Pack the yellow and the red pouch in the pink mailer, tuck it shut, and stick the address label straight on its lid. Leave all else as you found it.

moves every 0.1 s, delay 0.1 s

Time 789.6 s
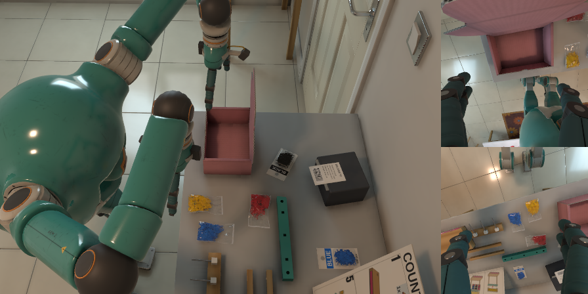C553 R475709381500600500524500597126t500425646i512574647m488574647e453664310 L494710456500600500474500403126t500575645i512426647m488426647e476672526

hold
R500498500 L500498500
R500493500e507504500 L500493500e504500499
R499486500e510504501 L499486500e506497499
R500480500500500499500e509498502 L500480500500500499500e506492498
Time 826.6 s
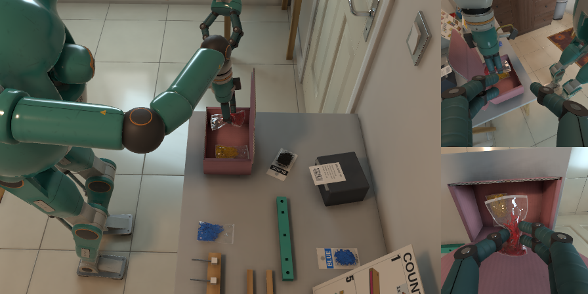C553 R502736453515599499503500600013t500485645i512514646m488514646e457674388 L496706492478558422410520540047t500533645i512469647m488469647e440679567

hold
hold
L500500500
hold
hold
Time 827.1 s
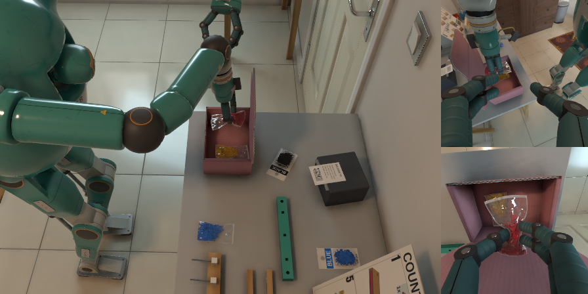C553 R502737453515599499503500600013t500485645i512514646m488514646e457675388 L496706492479558421410519538047t500533645i512469647m488469647e439679568

hold
hold
hold
hold
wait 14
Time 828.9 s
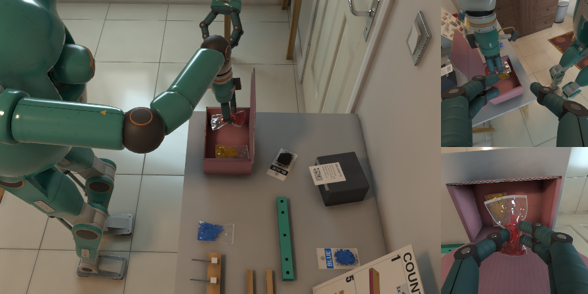C553 R502737453515599499503500600013t500485645i512514646m488514646e457675388 L496706492479558421410519539047t500533645i512469647m488469647e439679567

hold
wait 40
R500504501
R502510502
R503517502
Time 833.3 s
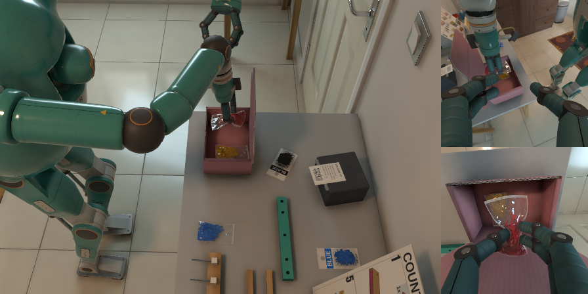C553 R502737453515599499503500600013t500485645i512514646m488514646e457675388 L496706492479558421410519539047t500533645i512469647m488469647e439679567

R504523502500500499500
R504528503
R503530502
R502528501e498512505
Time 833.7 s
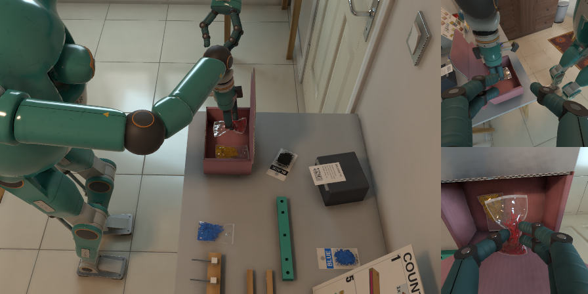C553 R504747454515599499503500600013t500485645i512514646m488514646e456680391 L496706492479558421410519539047t500533645i512469647m488469647e439679567

R500527500e498511504
R499523500t500499499i500503500m500502500
R500519500t500490501i500511501m500510501
R500514500t500485501i500516501m500516501
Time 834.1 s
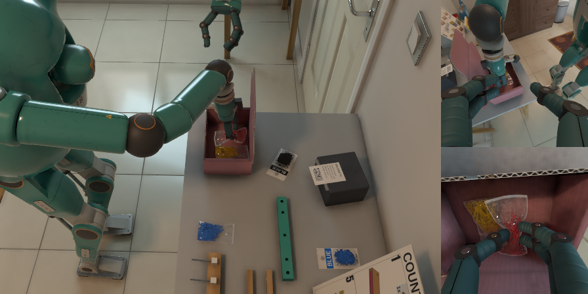C553 R504758455516599499503500600013t500484645i512514646m488515646e455686393 L496706492479558421410519539047t500533645i512469647m488469647e439679568

R500509500t500485500i500514500m500515500
Rt500491500i500509500m500509500
R500501500
hold
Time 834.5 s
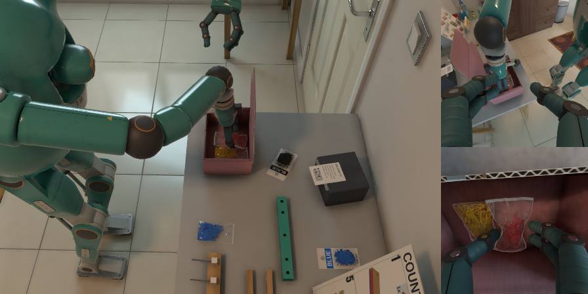C553 R504763455516599499503500600044t500469645i512530647m488530647e455688394 L496706492479558421410519539047t500533645i512469647m488469647e439679568

hold
hold
hold
hold
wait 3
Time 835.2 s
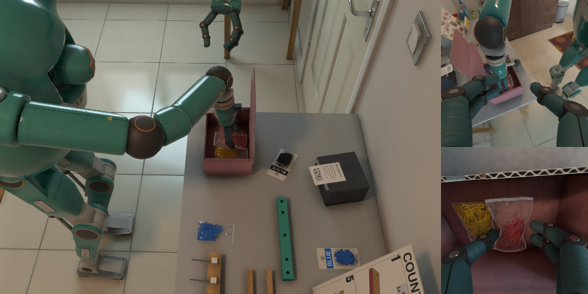C553 R504763455516599499503500600046t500468646i512531647m488531647e455688394 L496706492479558421410519539047t500533645i512469647m488469647e439679568

hold
hold
hold
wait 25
R499494500 L505502494499497502500t500495500i500505500m500505500
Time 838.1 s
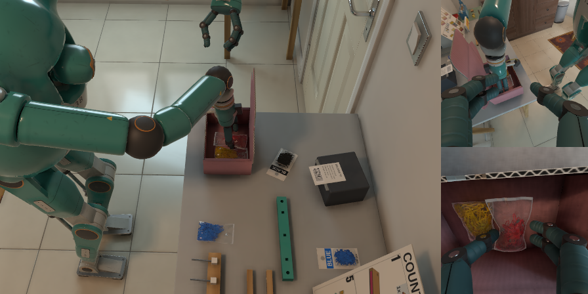C553 R504763455516599499503500600046t500468646i512531647m488531647e455688394 L496706492479558421410519539047t500533645i512469647m488469647e439679568

R498486500 L512504488496494504500
R497475500 L523504482493489507500t500495500i500505500m500505500
R496466500500499500500 L533502478490485510500t500495500i500505500m500505500
R495462499499496500500 L538501477489484511500t500498500i500501500m500502500
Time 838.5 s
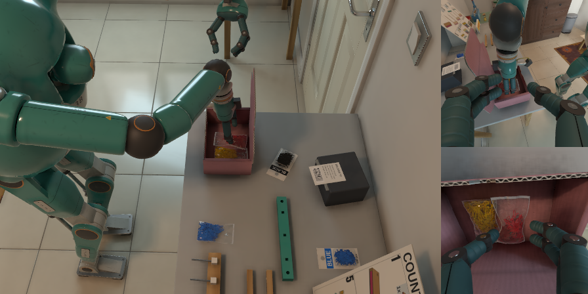C553 R503755455516599499503500600046t500468646i512531647m488531647e455685392 L503707486484550415405514526037t500528645i512473646m488474647e442682564

R492466497499492500500t500504500i500496500m500496500 L538501479489484510500t500495499i500504499m500504499
R489475494498485501500t500505500i500495500m500495500 L529501482492487508500t500499500i500501500m500501500
R487483490496477501500t500505500i500495500m500495500e501485484 L518502486495491505500t500496499i500503499m500503499
R485491488495471501500t500505500i500495500m500495500e499487482 L509501492497496502500t500499500i500500501m500501500
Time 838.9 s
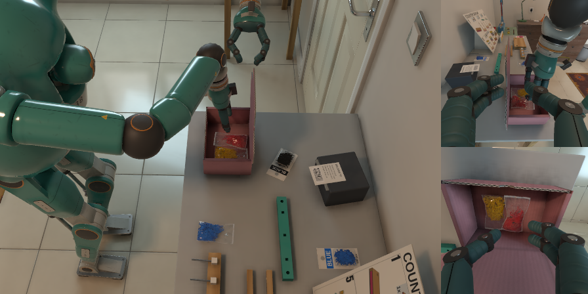C553 R499742453516599500486502599039t500471646i512528647m488528647e456678387 L517707477496536407400502505030t500524645i512476646m488477646e447687554

R483496488495468501500t500503499i500498499m500498499 Lt500496499i500503499m500503499
R483497487495467501500t500505499i500496499m500496499 Lt500501501i500500501m500499501
R482498487495467501500t500502500i500499500m500499500 Lt500502501m500499501
R483497487495467501500t500504499i500497500m500497500
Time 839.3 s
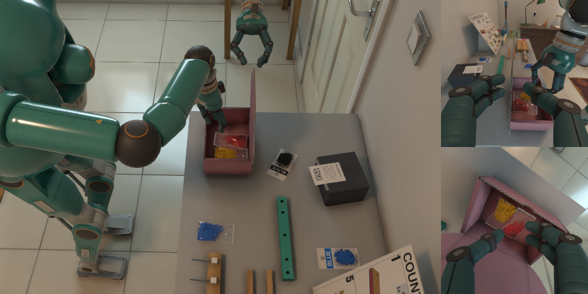C553 R492739447516599500442509581030t500476645i512524646m488524646e456673379 L519707476497534406400501503027t500522645i512478646m488478646e448688552

R483498487494466501500t500499501i500500501m500500501
R485499488494466501500
R487502489495467501500
R491505492495469501500
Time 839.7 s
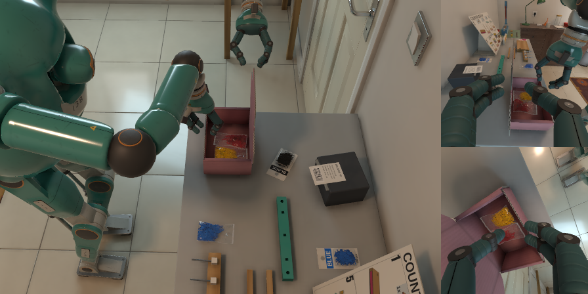C553 R485739442515599500410514542030t500476646i512523647m488523647e454671372 L519707476497534406400501503030t500524646i512477647m488477647e448688552

R495509495496472500500e499497496
R499509498497479500500
R501507500498487500500
R501504500499494500500
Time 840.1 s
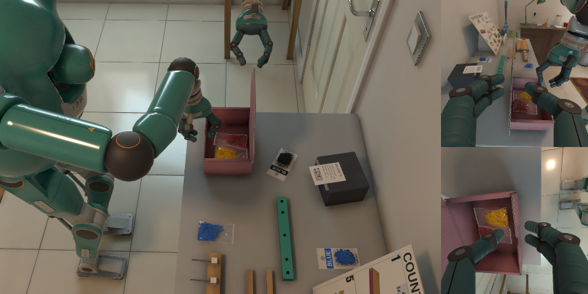C553 R483742440515599500401515506031t500476646i512523647m488523647e453670369 L519707476497534406400501503030t500524646i512477647m488477647e448688552

hold
R500500500 L500500499
hold
hold
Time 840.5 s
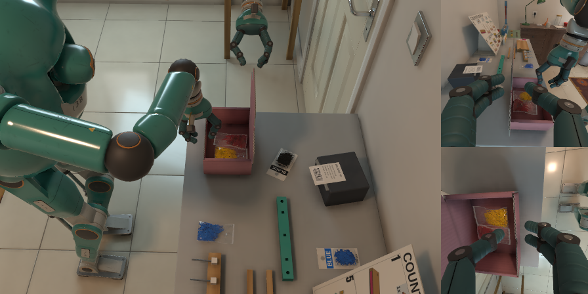C553 R483743440515599500401515503031t500476646i512523647m488523647e453671369 L519707476497534406400501503030t500524646i512477647m488477647e448688552

hold
R500502500 L500501498
R500505501 L500502495
R501510501 L501503491
R501514501 L501503488e503499497
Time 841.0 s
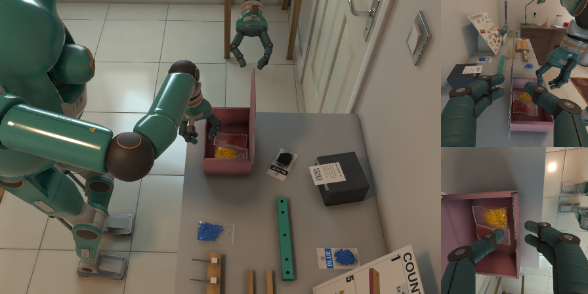C553 R484744440515599500401515503031t500476646i512523647m488523647e453671370 L519708474497534406400501503030t500524646i512477647m488477647e448689552

R501516501499500501500 L501504485500499500500e503499496
R502517501t500505500i500495500m500495500 L501504484t500496500i500505500m500505500
R502515501t500506500i500494500 L501503485t500495500i500506500
R501515501t500506500i500494500m500494500 L501505487t500495500i500506500m500506500
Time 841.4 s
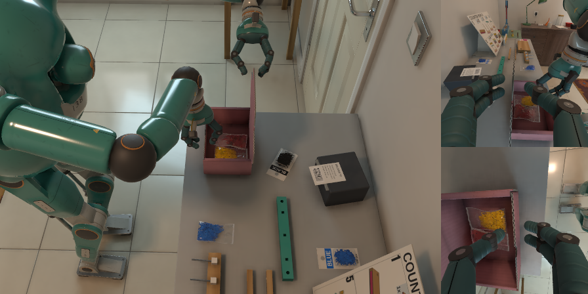C553 R484751441514599499401514503026t500478646i512521647m488521647e454675371 L519709468498534406400501502026t500522646i512479647m488479647e450689549

R501510501t500506500i500494500m500494500 L501503491t500495500i500506500m500506500
R501505500t500506500i500494500m500494500 L501501495t500495500i500506500m500506500
R500503500t500506500i500494500m500494500 L500501498t500495500i500506500m500506500
R500501500t500506500i500494500m500494500 L500500499t500495500i500506500m500506500
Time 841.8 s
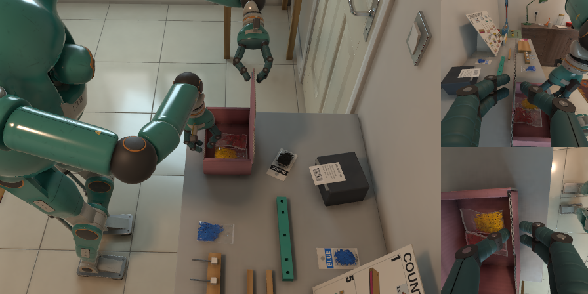C553 R485755441514599499401514503012t500485646i512514647m488515647e454678372 L519711464498534406400501502013t500516646i512486647m488485647e451690547

Rt500506500i500494500m500494500 Lt500495500i500506500m500506500
Rt500506500i500494500m500494500 Lt500495500i500506500m500506500
Rt500505500i500494500m500494500 Lt500495500i500506500m500506500
Rt500505498i500495498m500496498 Lt500495500
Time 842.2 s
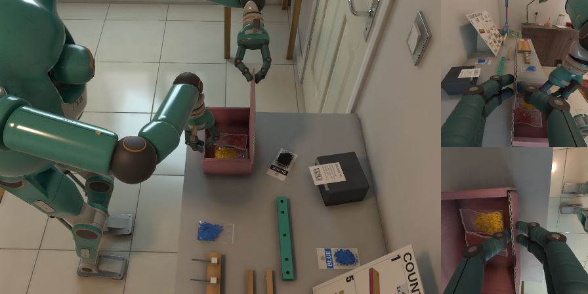C553 R485755441514599499401514503001t500491646i512509648m488509648e454678372 L519711464498534406400501502001t500511646i512492647m488492647e451690547

Rt500513492i500489494m500490494 L499500500500500497500t500495498i500505498m500504498
Rt500521487i500484491m500484491 L498500500500500493500t500487493i500511494m500511494
Rt500522486i500482490m500483491 L496501500500500487500t500479487i500517490m500517490
Rt500522487 L494501500500500482500t500478487i500518490m500517491
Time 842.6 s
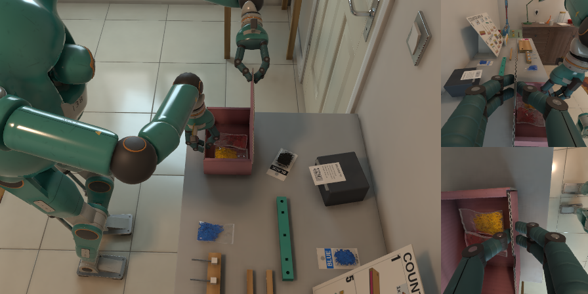C553 R485755441514599499401514503000t500493645i512507646m488507646e454678372 L519711464501534406400509502000t500509645i512494647m488494647e450690548

L492502501500500477500i500519490
L491504501499500473500i500520490
L492505501499501472500e483515516
L492507500500501471500i500521489
